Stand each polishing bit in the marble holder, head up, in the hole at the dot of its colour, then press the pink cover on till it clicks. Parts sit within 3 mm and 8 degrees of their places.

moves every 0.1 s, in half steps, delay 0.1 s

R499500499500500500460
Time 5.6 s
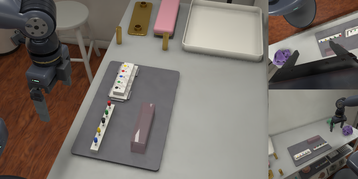C545 R455651385500600500529500596110e379556374

R503502500500510500460
R507506502500524500460
R511514503500534500460
R514520503500536500460
R518524505500536500460
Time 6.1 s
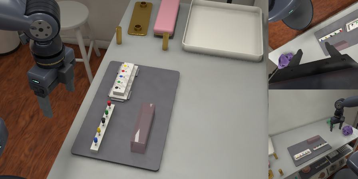C545 R458654386500600500549500587073e383557375

R521528508500536500460
R522532507500538500460
R522534507501536499500
R524536508501536499500
R522534507500536500500
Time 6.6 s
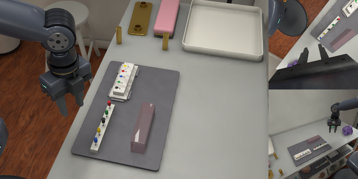C545 R464663388500600500576500565028e394559377

R522534507500536500500
R522538507500536500500
R520538507500536500500
R518538505500536500500
R517540506499536499500
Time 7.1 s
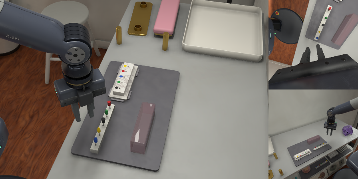C545 R470673390499600500594501535024e405562379

R515540505500536497500
R514540503501536499500
R510540502500536500500
R507542502500536500500
R504538502500536500500
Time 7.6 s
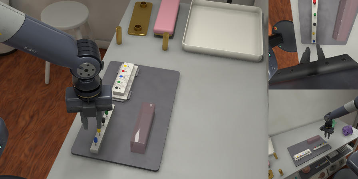C545 R474684391500600500600500501024e414567381

R503534500500536500500
R500526500501534499500
R499520499501526499500
R499514499500512500500
R499508499
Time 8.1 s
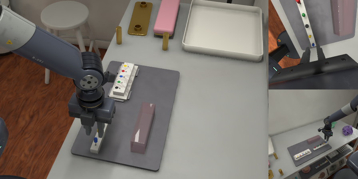C545 R474692391500600500597501475024e419569382

hold
hold
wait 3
R496498498
hold
hold
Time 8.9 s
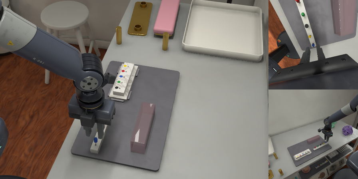C545 R474692391500600500597500476024e419569382

R499502499
R499518499
R497536497
R497536497
R499526499
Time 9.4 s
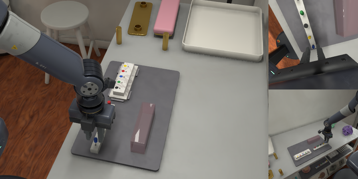C545 R474698391499600500597501476024e423572382

R499512499
R499504499
hold
R499498499500500500484
hold
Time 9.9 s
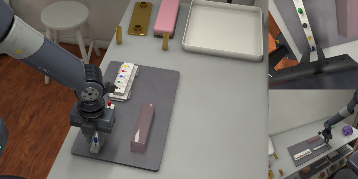C545 R474700391499600500597501476019e424573383

hold
hold
hold
R500500500500500500497
hold
hold
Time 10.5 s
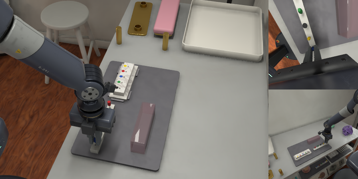C545 R474700391499600500597501476009e425573383

R497482500
R499462501
R500440506
R504426516
R508442536
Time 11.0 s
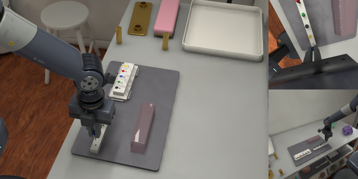C545 R474688393500600500597500476009e417568382

R516466559
R522488580500500500500
R527496595
R525500599
R527498600
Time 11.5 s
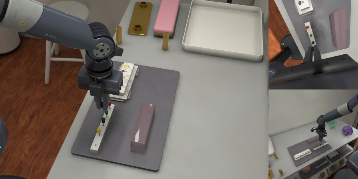C545 R481684415499600500597500476009e420571392

R528498599
R527498600
R525498599
R527498597
R527500595
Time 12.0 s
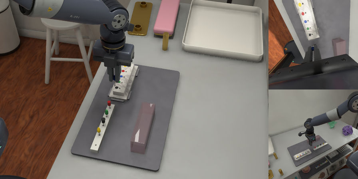C545 R490684445499600500597501475009e426581406

R524502592
R518516573
R512532546
R505536520
R500532506
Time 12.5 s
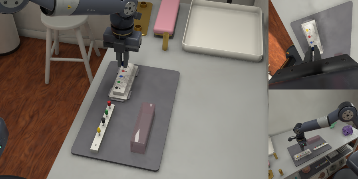C545 R494690459499600500597501475009e432593416

R500518500
hold
hold
R497498497
hold
hold
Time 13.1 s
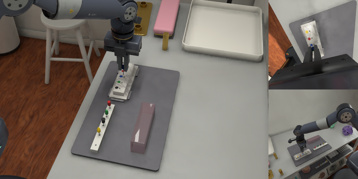C545 R494692459500600500597500475009e432594416

R502502496
R503504494
R503506494
R500508497
R499510499
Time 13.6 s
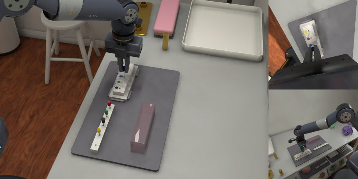C545 R494694458500600500597501475009e433594416

R497510500
R499510499
R499510499
R499510499
R499508499
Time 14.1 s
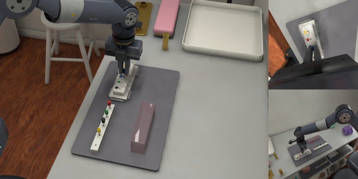C545 R494697458500600500597500475009e434596417

R499504499
hold
hold
R499498499500500500510
hold
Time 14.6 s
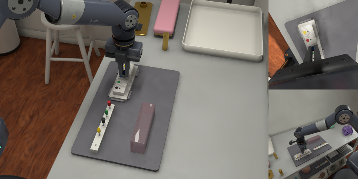C545 R494698458499600500597501475015e434596417

hold
hold
R499496499500500500506
R499482499
R497462497
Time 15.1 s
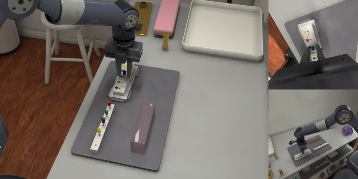C545 R494697458499600500597501475025e434596417

R492458483
R487470463
R481484438
R475492420
R470498405
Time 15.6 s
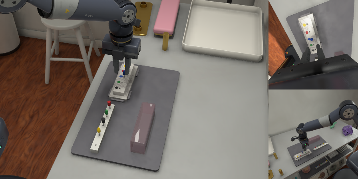C545 R491690446499600500597501476025e430586409

R470500402
R470498405
R470498405
R469498404
R470498405
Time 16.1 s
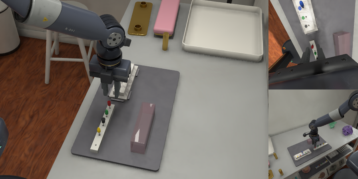C545 R482690420499600501597501476025e424575395

R471500410
R473500411
R477506431
R488516460
R495516483
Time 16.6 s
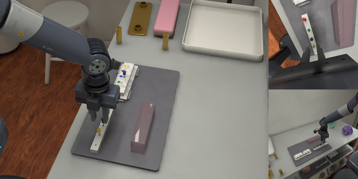C545 R476691401499600501597501475025e421571386

R497506494
hold
hold
R499516499
R499532499
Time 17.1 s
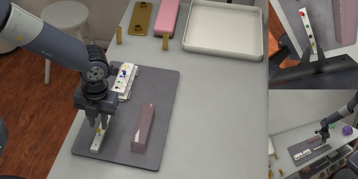C545 R476694400499600500597501476025e422572386

R499532499
R499522499
R499512499
hold
hold
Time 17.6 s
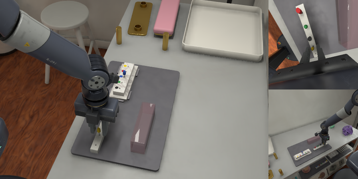C545 R476700400499600500597501476025e426574387

R497498500501500499483
hold
hold
hold
hold
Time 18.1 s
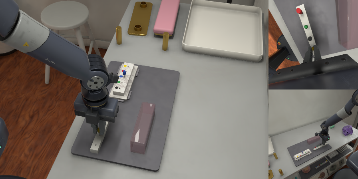C545 R476700400500600501597500476009e425574387

hold
R499480499
R500460500
R501438507
R505428520
R511444544
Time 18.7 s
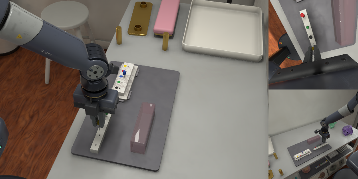C545 R477686403500600501597500475009e418570386

R517474569
R524492589
R528496599
R528498602500500500500
R528498602
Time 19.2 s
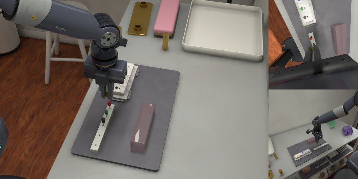C545 R484684426500600500597500476009e422575397

R528500602
R530498603
R530498603
R528498602
R528500602
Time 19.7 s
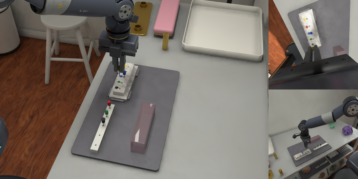C545 R492684455499600500597500475009e429588413

R527502597
R519514574
R513528550
R508536523
R503536506
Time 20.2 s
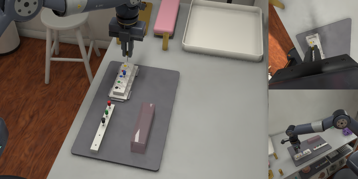C545 R498690473499600500597501475009e435603423

R499520499
hold
hold
R499498499
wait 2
R499500496
R499504496
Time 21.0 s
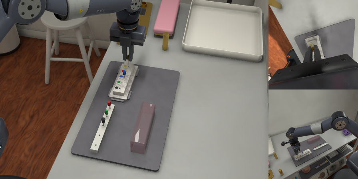C545 R498693472500600500597500475009e435604424

R499508499
R499510499
R499508499
R499508499
R499510499
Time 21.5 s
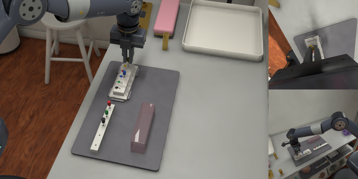C545 R498696472500600500597500475009e436605424

R499512499
R499508499
hold
R497500500
hold
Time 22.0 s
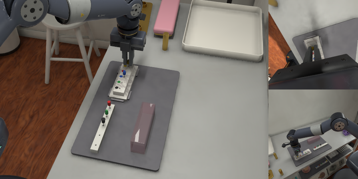C545 R498698472500600500597500475009e436606424

hold
R499498499500500500509
hold
hold
hold
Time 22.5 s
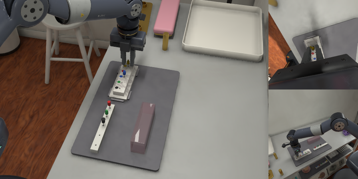C545 R498698472500600500597500475018e436606424

R499490499500500500506
R499466499
R496448490
R490454471
R482470448
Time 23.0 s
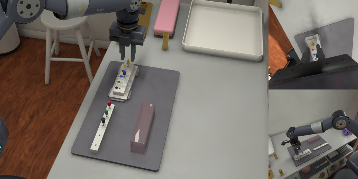C545 R497690470500600500597500475024e434600422

R476484421
R472494401
R466498392
R465500391
R466498392
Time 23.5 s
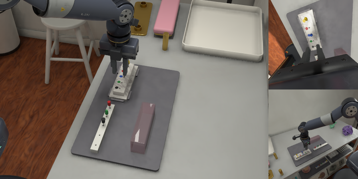C545 R488688441500600501597500475024e428583407

R466498392
R467498390
R468500394
R469500404
R474506418
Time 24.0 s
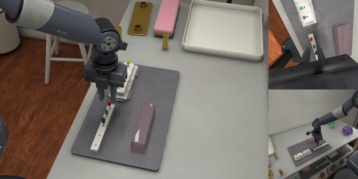C545 R480688416500600501597500476024e422573393

R484520447
R493528474
R496520490
hold
hold
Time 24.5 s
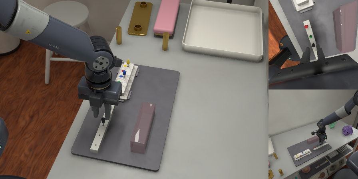C545 R478693408500600500597500476024e423573390

R499516501
R500532500
R500532500
R499522499
R499512499
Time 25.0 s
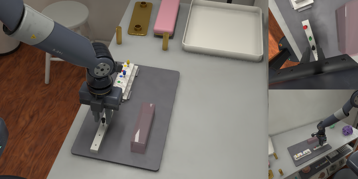C545 R478699409499600500597501476024e426576392

hold
hold
R499498499501500499484
hold
hold
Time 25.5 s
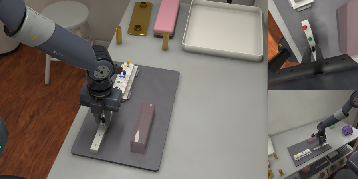C545 R478700409500600500597500476011e427576392

hold
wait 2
R497478500
R499456501
R500436506
R505428514
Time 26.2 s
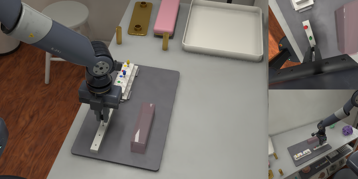C545 R479691409500600501597500476011e422573390

R511448536
R520476560
R528494583
R533498598
R534500602500500500500
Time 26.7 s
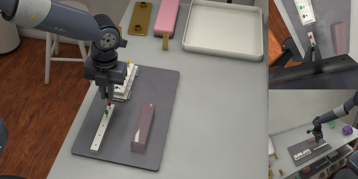C545 R485684428500600500597500476011e423576398

R533502598
R524514573
R516528550
R508536523
R500534506
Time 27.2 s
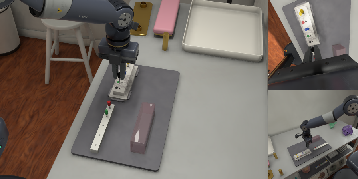C545 R491689445500600500597500475011e430586409

R499520499
hold
R499500499
hold
hold
R494498497
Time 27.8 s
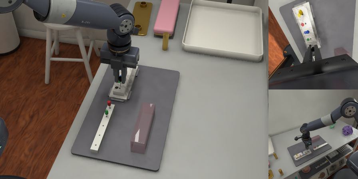C545 R491693446500600500597500475011e431587409

hold
R494502497
R497508497
R499512499
R499510499
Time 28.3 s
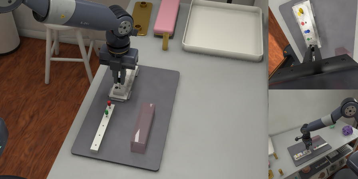C545 R491695445500600500597500476011e431587409

R499508499
R499508499
R499510499
R499510499
hold
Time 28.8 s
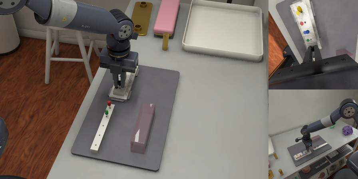C545 R491698445500600500597500476011e432589410

hold
R499498499500500500507
hold
hold
hold
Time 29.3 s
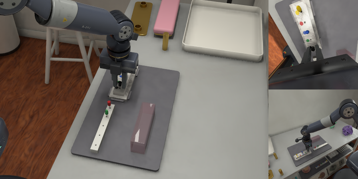C545 R491698445500600500597500476018e432589410

R497498500500500500506
R497484500
R497464497
R492454480
R484458455
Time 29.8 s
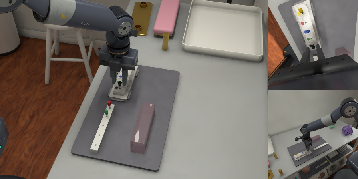C545 R490692444500600500597500476024e430585408

R476470432
R470484417
R467498411
R468508412
R477516437
